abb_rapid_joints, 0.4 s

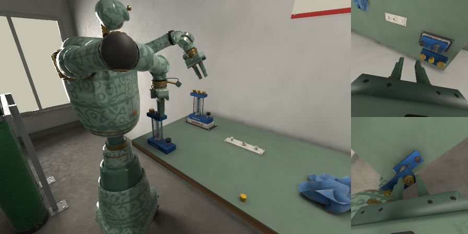R joints 105 29 -104 126 -115 93 33, 331 -86 190, -1 0 -100, 58 -82 -1, 30. L joints 128 47 -113 119 -121 83 -72, 492 199 321, 48 -1 -88, -75 50 -42, 30. Torso joints 396. Base. Camera 574 -763 467, -23 89 -39, 97 24 -1
T_ROB_R: MoveAbsJ [104.5,29.2,-103.9,126.2,-115.4,92.5,32.8], vmax, fine, tool0;
T_ROB_R: g_MoveTo 30.2;
T_ROB_L: MoveAbsJ [128.1,47.0,-113.3,118.8,-120.8,83.5,-72.0], vmax, fine, tool0;
T_ROB_L: g_MoveTo 30.3;
Set_torso [395.9];
Set_base [0.0,0.0,0.0];

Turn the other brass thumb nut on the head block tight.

T_ROB_R: MoveAbsJ [109.3,27.6,-108.8,125.8,-110.9,86.9,-17.1], vmax, fine, tool0;
